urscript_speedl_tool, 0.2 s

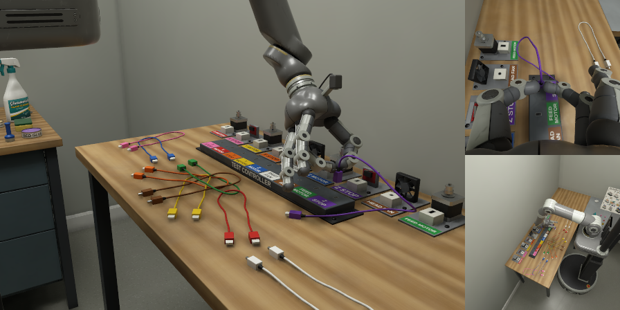R 193 295 800, 28 69 -67, -90 -7 -44, 5, tips 0 -17 159, 30 95 176, 0 11 160, -30 95 176. Base. Camera 378, 0 31 95, 100 1 0

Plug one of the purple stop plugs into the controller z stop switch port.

speedl(in_tool([-0.019, -0.020, 0.010, 0.00, 0.14, -0.02]), a=5)
rq_move(255)
set_thumb([0.000, 0.000, 0.000])
set_index([0.000, 0.000, 0.000])
set_middle([0.000, 0.000, 0.000])
set_ring([0.000, 0.000, 0.000])
set_base([0.000, 0.000, 0.00])
